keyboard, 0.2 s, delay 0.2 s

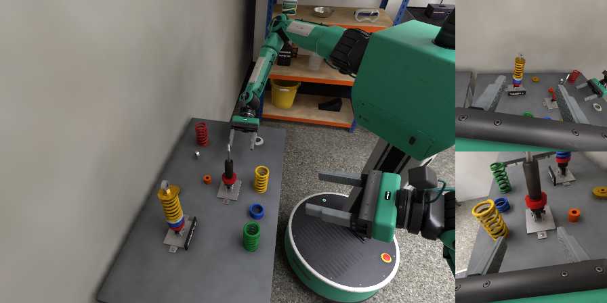R 44 710 758, -20 44 -87, -97 1 23, 78. L 164 388 285, -83 29 47, 49 -2 87, 76. Base. Camera 1584, -1 70 71, 100 2 0

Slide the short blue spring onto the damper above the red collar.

R> d7 r4 w13 i1 e1 L> a1 f14 w7 l1
